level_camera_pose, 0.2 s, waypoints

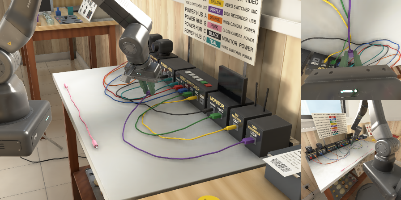R -6 458 1144, 20 89 41, -89 -1 45, 16. Camera 534, 0 40 92, 100 0 0
R498615536520589541411499545016

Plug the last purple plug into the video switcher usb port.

R506614533526589537419500559000
